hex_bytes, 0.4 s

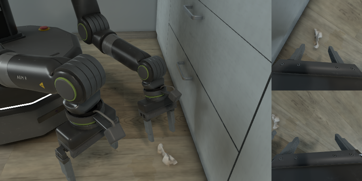R -93 406 313, 0 100 0, -66 0 -75, 110. L 81 518 499, 17 94 -29, -86 0 -51, 71. Camera 607, 0 58 82, 100 0 0

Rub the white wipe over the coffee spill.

8017FF8008008008000007FA7FC603800800800000
